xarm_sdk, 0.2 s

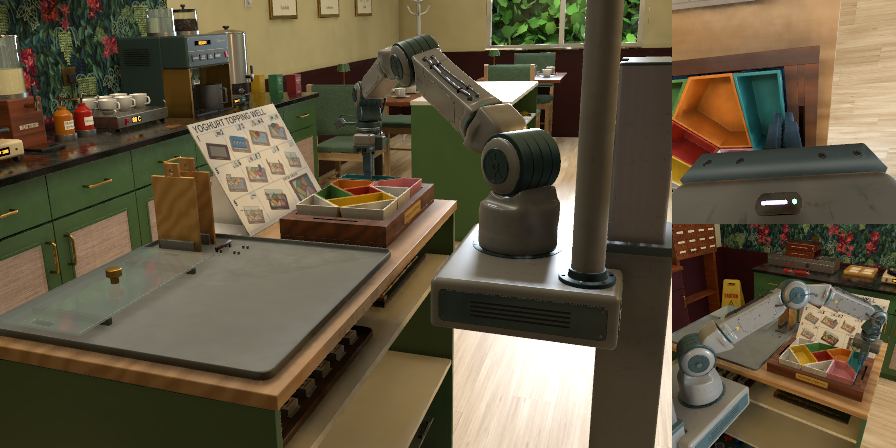R 534 -463 73, 0 8 -100, 2 -100 -8, 3. Base. Camera -136 1302 493, 38 -88 -28, -92 -39 -4
arm.set_servo_cartesian([534.0, -462.8, 72.6, -175.6, 0.2, 1.0])
arm.set_gripper_position(23)
base.move(0.0, 0.0, 0.0)

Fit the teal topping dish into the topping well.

arm.set_servo_cartesian([534.5, -463.0, 69.6, -175.6, 0.1, 1.0])
arm.set_gripper_position(0)
